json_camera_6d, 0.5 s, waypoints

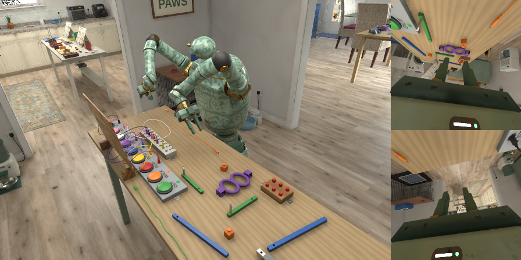R -343 -230 1736, -36 33 87, -81 34 -47, 33. L 8 0 1299, 46 87 -15, 81 -35 46, 33. Base. Camera 836, -6 -86 -50
{"right": {"position": [-0.343, -0.230, 1.736], "rotation": [0.457, 0.877, -0.148, -0.814, 0.345, -0.468], "gripper": 0.033}, "left": {"position": [0.008, 0.000, 1.299], "rotation": [-0.349, 0.339, 0.873, 0.814, -0.352, 0.462], "gripper": 0.033}, "base": [0.000, 0.000, 0.000]}

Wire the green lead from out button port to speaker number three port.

{"right": {"position": [-0.343, -0.230, 1.735], "rotation": [0.456, 0.878, -0.147, -0.814, 0.345, -0.468], "gripper": 0.033}, "left": {"position": [0.008, 0.001, 1.298], "rotation": [-0.350, 0.338, 0.874, 0.814, -0.352, 0.462], "gripper": 0.033}, "base": [0.000, 0.107, 0.001]}
